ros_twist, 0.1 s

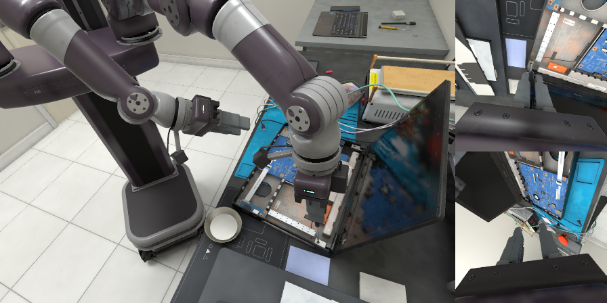R 432 326 936, 14 86 -49, -60 -32 -73, 31. L 659 378 874, 22 6 -97, -65 76 -9, 11. Camera 811 177 1291, -66 19 -73, 38 92 -10

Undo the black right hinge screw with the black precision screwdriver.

right_twist: {linear: {x: 0.000, y: 0.000, z: 0.000}, angular: {x: 0.00, y: 0.00, z: 0.00}}
right_gripper: {position: 0.031}
left_twist: {linear: {x: -0.001, y: -0.002, z: -0.004}, angular: {x: -0.42, y: -0.14, z: 2.04}}
left_gripper: {position: 0.000}
